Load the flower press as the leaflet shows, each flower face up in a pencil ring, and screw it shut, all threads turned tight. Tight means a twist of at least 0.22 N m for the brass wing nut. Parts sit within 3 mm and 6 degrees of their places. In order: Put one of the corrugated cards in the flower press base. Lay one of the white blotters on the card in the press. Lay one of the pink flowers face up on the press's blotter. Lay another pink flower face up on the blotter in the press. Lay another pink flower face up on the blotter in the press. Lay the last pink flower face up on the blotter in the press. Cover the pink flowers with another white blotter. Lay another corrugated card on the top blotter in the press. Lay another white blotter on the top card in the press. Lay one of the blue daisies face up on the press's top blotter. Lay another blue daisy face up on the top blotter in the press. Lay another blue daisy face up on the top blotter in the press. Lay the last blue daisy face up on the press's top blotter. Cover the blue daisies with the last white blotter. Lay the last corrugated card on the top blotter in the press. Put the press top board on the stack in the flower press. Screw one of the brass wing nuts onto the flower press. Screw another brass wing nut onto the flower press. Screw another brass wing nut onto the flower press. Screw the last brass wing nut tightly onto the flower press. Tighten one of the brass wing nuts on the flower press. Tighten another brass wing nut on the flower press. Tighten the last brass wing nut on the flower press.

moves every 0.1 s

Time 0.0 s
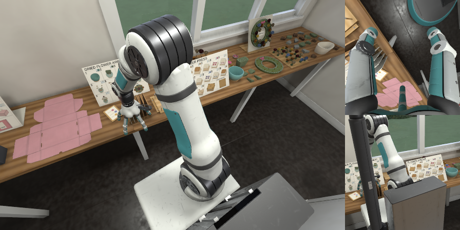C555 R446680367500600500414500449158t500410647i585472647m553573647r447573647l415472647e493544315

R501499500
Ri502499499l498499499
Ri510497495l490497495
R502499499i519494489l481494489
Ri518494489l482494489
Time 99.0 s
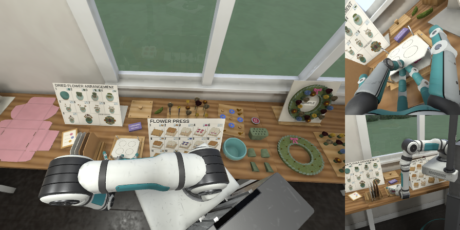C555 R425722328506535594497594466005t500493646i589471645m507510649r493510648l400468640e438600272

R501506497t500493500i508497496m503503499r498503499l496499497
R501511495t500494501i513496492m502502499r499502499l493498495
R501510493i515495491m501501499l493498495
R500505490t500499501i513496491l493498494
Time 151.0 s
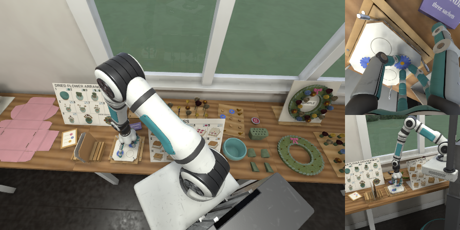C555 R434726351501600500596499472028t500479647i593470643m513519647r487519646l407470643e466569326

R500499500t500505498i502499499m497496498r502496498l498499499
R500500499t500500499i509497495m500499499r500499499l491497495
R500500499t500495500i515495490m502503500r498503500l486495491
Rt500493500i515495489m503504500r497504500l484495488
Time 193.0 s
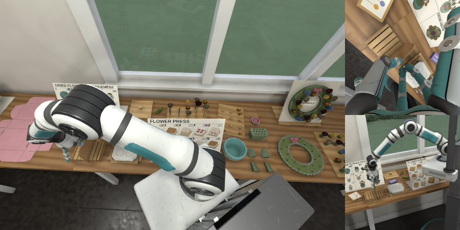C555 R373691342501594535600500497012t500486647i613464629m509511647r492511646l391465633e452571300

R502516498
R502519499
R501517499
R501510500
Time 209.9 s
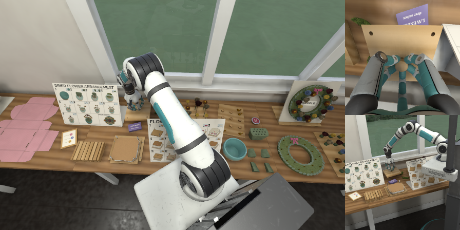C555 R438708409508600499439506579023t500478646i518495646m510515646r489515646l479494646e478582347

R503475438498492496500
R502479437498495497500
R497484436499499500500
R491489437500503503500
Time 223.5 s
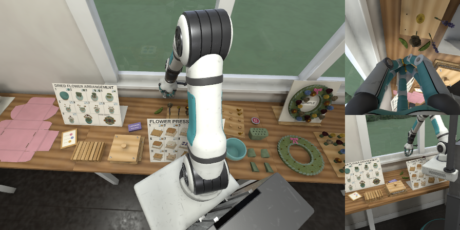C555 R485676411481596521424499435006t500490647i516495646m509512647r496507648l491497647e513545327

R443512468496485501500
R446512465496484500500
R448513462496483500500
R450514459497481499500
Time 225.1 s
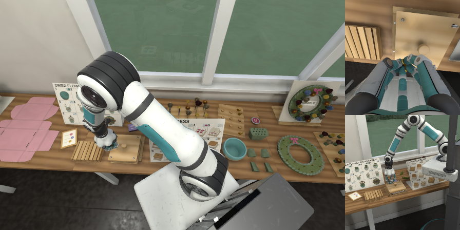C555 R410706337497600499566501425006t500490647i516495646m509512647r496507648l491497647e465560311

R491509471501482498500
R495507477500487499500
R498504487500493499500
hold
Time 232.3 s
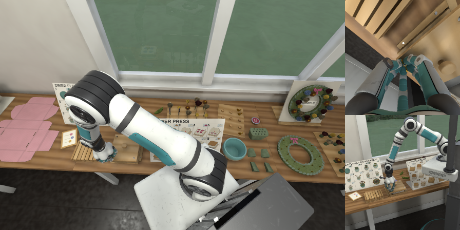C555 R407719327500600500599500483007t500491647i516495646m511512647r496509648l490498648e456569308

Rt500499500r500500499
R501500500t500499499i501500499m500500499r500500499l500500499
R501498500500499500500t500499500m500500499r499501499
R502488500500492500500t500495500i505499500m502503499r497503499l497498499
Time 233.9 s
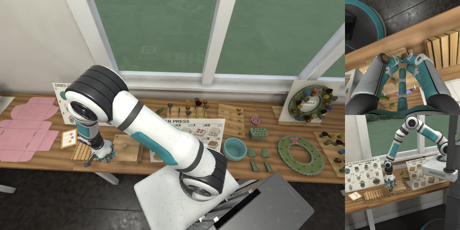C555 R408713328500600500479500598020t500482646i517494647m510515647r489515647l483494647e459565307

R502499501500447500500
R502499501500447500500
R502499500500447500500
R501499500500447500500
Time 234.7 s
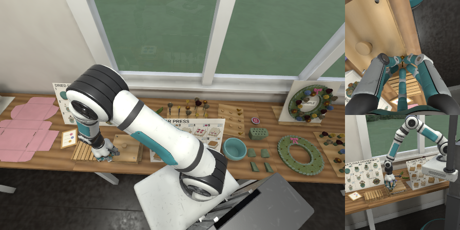C555 R408713328500600500405500468020t500482646i517494647m510515647r489515647l483494647e459565308

R501498500501447501500
R502499500500447500500
R502499501500447500500
R502499501500447500500
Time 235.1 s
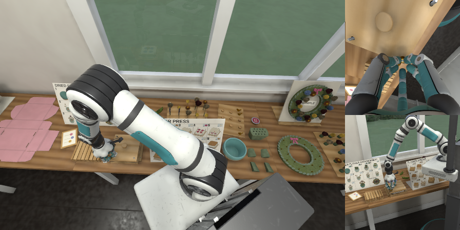C555 R408713329500600500457500410020t500482646i517494647m510515647r489515647l483494647e460564308

R502499500500448500500
R502499500500448500500
R501499500500447500500
R501499501501447501500
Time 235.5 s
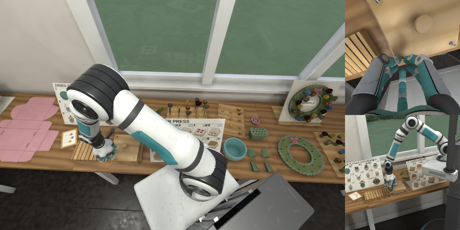C555 R408713329500600500524500403020t500482646i517494647m510515647r489515647l483494647e460564308

R502501500500457501500
R502504500500472500500
R501504500500486500500
R501501500500495500500
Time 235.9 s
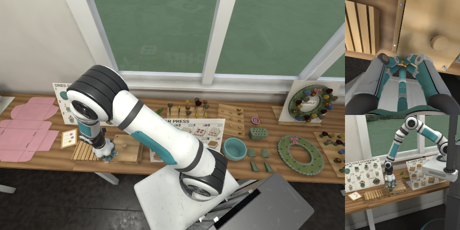C555 R408715329500600500572500431020t500482646i517494647m510515647r489515647l483494647e459565309

hold
hold
R501507499500498500500
R501513499500501500500
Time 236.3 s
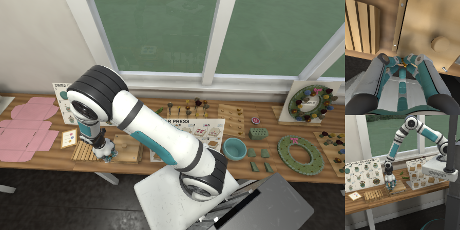C555 R408715329500600500573500431020t500482646i517494647m510515647r489515647l483494647e458566309

R502509499500520500500
R502502499500540501500
R502500498500550501500
R502499498500552500500
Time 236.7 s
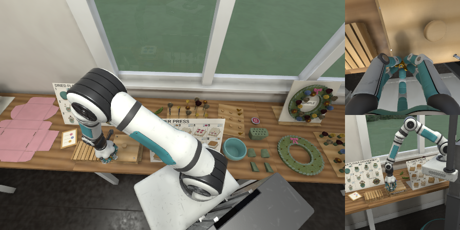C555 R409719329499600500533500405021t500482646i517494647m512514647r489515647l482494647e457568309

R502499498500552500500
R501499498500552500500m497502500
R501499498500552500500
R501499498500552500500
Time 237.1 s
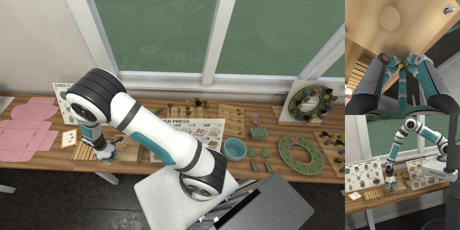C555 R409719328500600500457500410020t500482646i517494647m512514647r489515647l482495647e457568309

R500499498500553500500m497502500l501500499
R500499498500553500500
R500500499500552500500l502499499
R500500499500552501500m497501500
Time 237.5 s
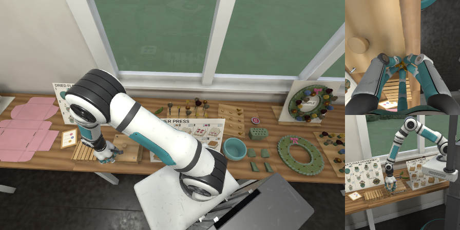C555 R409719328500600500406500467021t500482646i517494647m511515647r489515647l482495646e457568308

R500499499500552501500m497501500
R500499500499552500500
R499499500499552500500l502499500
R500499500500552500500
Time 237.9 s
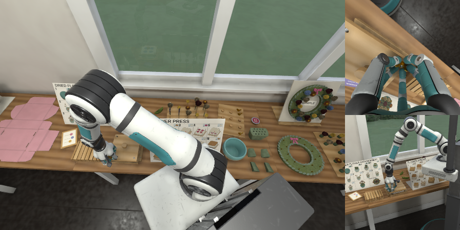C555 R408719327500600500406500534021t500482646i517494647m511515647r489515647l483495646e457568308

R500499500500552500500
R500499501500553500500
R501499501500553500500m498500499
R501500501500552500500
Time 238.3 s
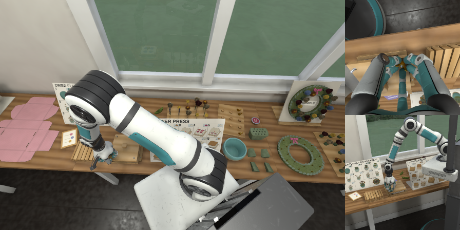C555 R407719328500600500467500594021t500482646i517494647m511516647r489515647l483494647e457568308

R501500501500552501500m498499499
R501499501500552501500
R502499501500552500500
R502499501499552500500m497499499
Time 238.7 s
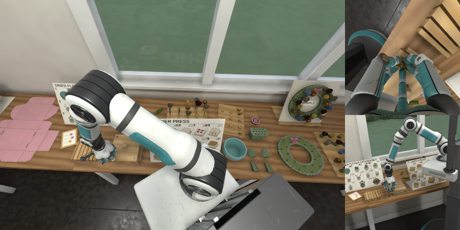C555 R407719328500600500543500591021t500482646i517494647m511515647r489515647l484494647e456569309

R502499501500552500500
R502499501500552500500l500500499
R503499501500552500500l499500500
R503499501500553501500
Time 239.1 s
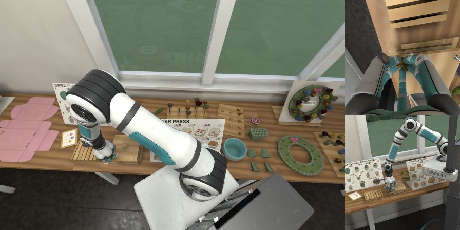C555 R408719329500600500594500534021t500482646i517494647m511515647r489515647l483494646e457569309

R503499500500552501500
R503499499500539500500m496499499
R502499499500518500500
hold
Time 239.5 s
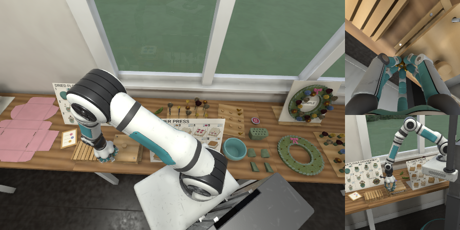C555 R408719329500600500598500481020t500482646i517494647m511514647r489515647l483494646e457568309

hold
R501488500500491500500
R501478500500481500500m497500498
R501482499500467500500
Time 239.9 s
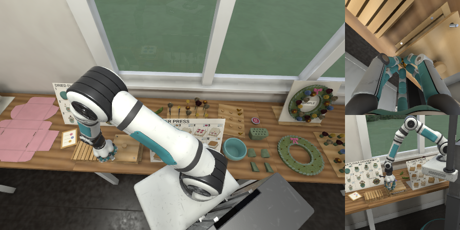C555 R408715329500600500600500494019t500482646i517494647m508514646r489515647l483494646e459565308

R501493499500455500500m501501500
R501499499500449500500m503501501
R501499500500447500500m503501502
R502499499500447500500
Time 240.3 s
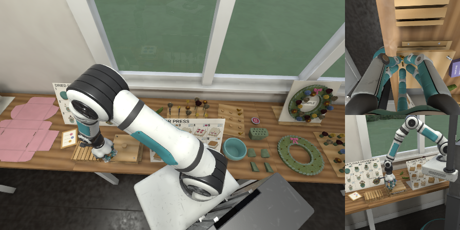C555 R408713329500600500579500562020t500482646i517494647m510514646r489515647l483494646e460564308

R502499499500447500500
R501499499500447500500
R501499499500447500500
R501499499500447500500
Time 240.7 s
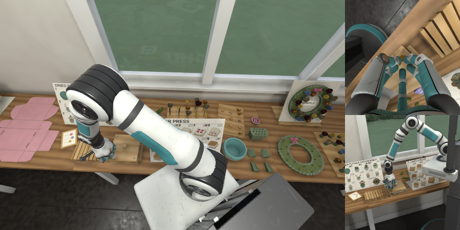C555 R408713329500600500511500599021t500482646i517494647m511515647r489515647l483494646e459564308

R502498499500447500500
R502498499500448500500
R501499499500448500500
R501499499500447500500
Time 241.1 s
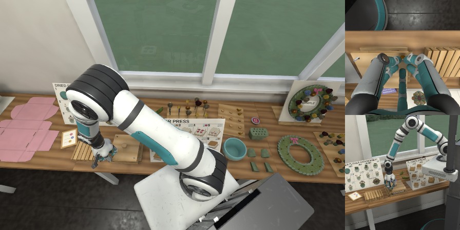C555 R408713328500600500445500584021t500482646i517494647m511515647r489515647l483494646e460564308

R501499499500447500500
R502499499500447500500
R502499499500447500500
R501499499500447500500
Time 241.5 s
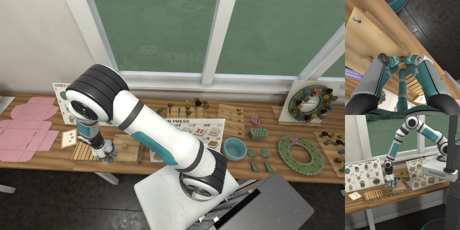C555 R408713328500600500400500510021t500482646i517494647m511515647r489515647l483494646e460564308

R501499499500447500500
R501499499500447500500
R502498499500448500500
R502498499500448500500
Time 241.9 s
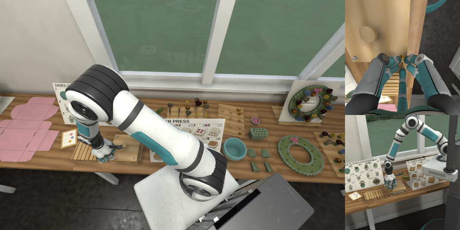C555 R408713328500600500417500444021t500482646i517494647m511515647r489515647l483494646e460564307

R502499499500447500500
R501499499500447500500
R501499499500447500500
R501499499500447501500
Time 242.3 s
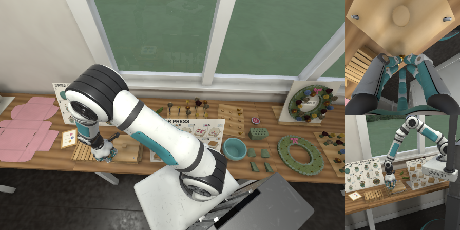C555 R408713328501600500492500400021t500482646i517494647m511515647r489515647l483494646e460564307

R502499499500447501500
R502499499500448500500
R501501499500457500500
R501505499500470500500
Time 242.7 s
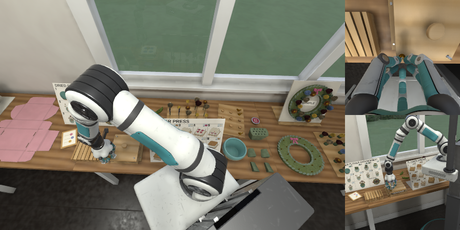C555 R408713327500600500561500421021t500482646i517494647m511515647r489515647l483494646e459564307

R501510500500481500500
R501513500500488500500
R501510500500509500500
R500504500500534501500
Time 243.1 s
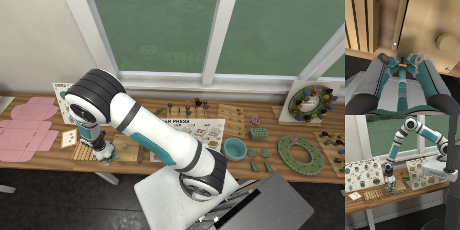C555 R408718327501600500574499433021t500482646i517494647m511515647r489515647l483494646e457568308

R500500500501549501500
R500499500500553500500
R500499500500552500500
R500499501500552500500
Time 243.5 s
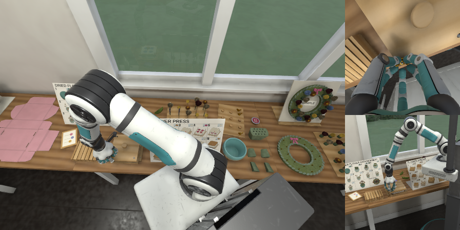C555 R408718328500600500503500400021t500482646i517493647m511515647r489515647l482496647e457568308

R500499501500553500500i500502500l501498500
R501499501500553500500l502498500
R501499501500552500500
R501499501500552500500l502497500
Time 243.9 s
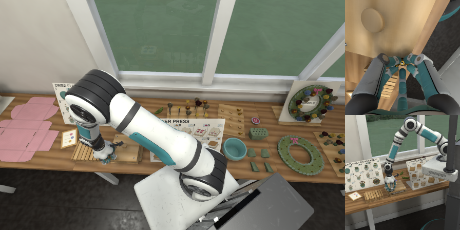C555 R407718328500600500438500421021t500482646i517494647m511515647r489515647l482496647e457568308

R502500502500553500500
R502500502500553500500i500502499l503497499
R503499501500552500500
R503499501500552500500i499500500
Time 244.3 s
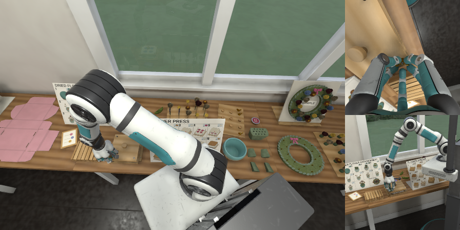C555 R407718329500600500401500488021t500482646i517495646m511515647r489515647l483495647e457568309

R503499501500552501500i500499500
R503499500500553501500
R503499500500553500500
R503499499500552500500l502497500
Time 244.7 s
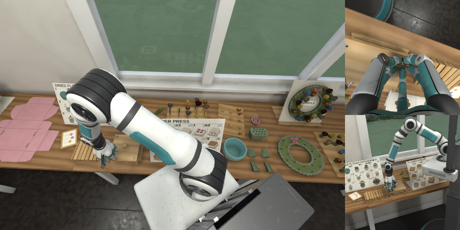C555 R408718329500600500428500569021t500482646i517494646m511515647r489515647l483495647e457568309

R503499499500552500500
R503499499500552500500
R503499499500553500500
R503499498500553501500l502496499
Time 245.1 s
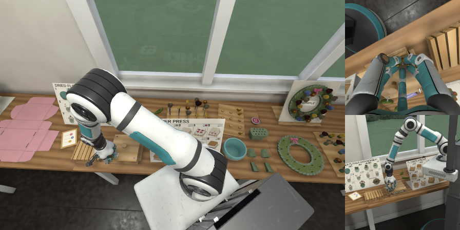C555 R409718329501600500498500600021t500482646i517494646m511515647r489515647l484495647e457568309

R502499498500552501500
R501499498500552500500l501496500
R501499498500552500500l500497500
R501499498500552501500
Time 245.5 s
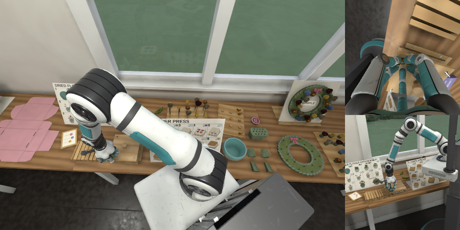C555 R409719328501600500569500572021t500482646i517494646m511515647r489515647l484494646e457568309

R501499498500553501500
R500499498500553500500
R500499498500552500500l500498500
R500499498500544500500
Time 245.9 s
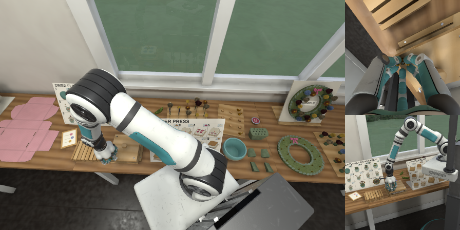C555 R409719328500600500600500502021t500482646i517494646m511515647r489515647l484494646e457568309

R501499499500524500500l500498501
R501499500500507500500
Rl500498501
hold
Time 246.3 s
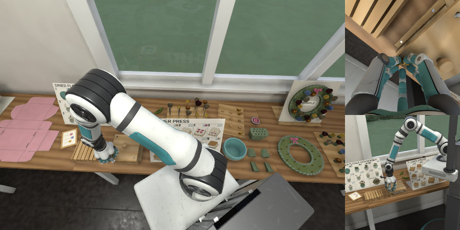C555 R409719328500600500598500481021t500482646i517494646m511515647r489515647l483494647e457568309

Ri499501500
R501495500500497500500l500498500
R501486500501490500500
R501481499501478501500l500499500
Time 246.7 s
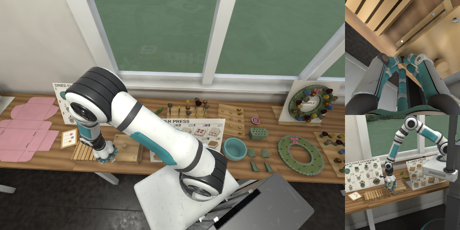C555 R409715328500600501600500492021t500482646i517494646m511515647r489515647l483492647e458566308

R501487499500463500500
R501496500500452500500l500502500
R501500501500448500500
R501499500500447500500
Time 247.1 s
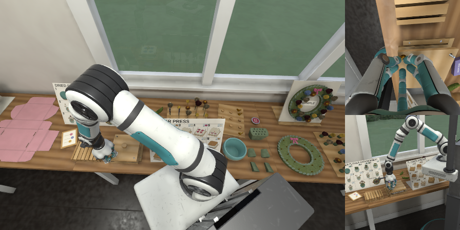C555 R409713328500600500581500559021t500482646i517495646m511515647r489515647l483494647e460564307

R501499500500447500500
R501499500500447500500
R501499501500447500500
R501499501500448500500i501500500
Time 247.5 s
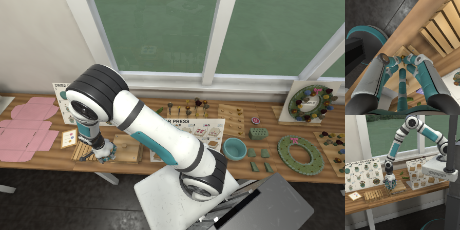C555 R408713328500600500514500599021t500482646i517495646m511515647r489515647l483494647e460564307

R501499500500448500500
R501499500500447500500
R500498500501447500500
R501498500501447500500
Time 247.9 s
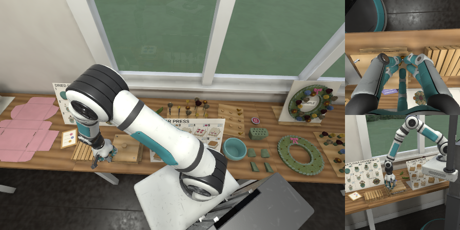C555 R408713328500600500448499585021t500482646i517495646m511515647r489515647l483494647e460564307

R501499500500447500500
R501499500500447500500
R501499500500447500500
R501499500500448499500
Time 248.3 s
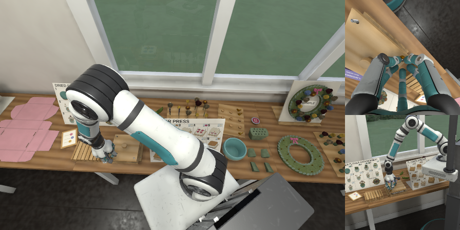C555 R408713328499600500403499523021t500482646i517495646m511515647r489515647l483494647e460564308

R501499501501448499500
R501499500500447500500
R501498500500447500500
R501499500500447500500
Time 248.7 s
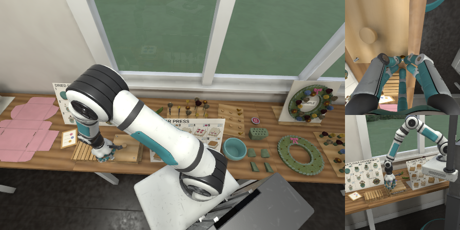C555 R408713329500600500415500447021t500482646i517495646m511515647r489515647l483494647e459564308

R500499500500447500500
R500499500500447500500
R501498500500447500500
R501499500500447500500
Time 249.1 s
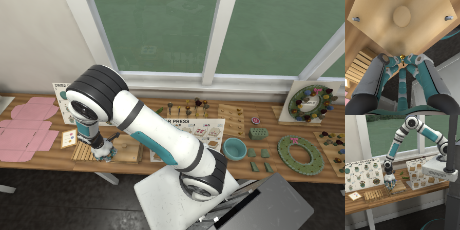C555 R408713329500600500479500402021t500482646i517495646m511515647r489515647l483494647e459565308

R501499501500448500500
R501499501500448501500
R501499500500449501500
R501502500501461500500
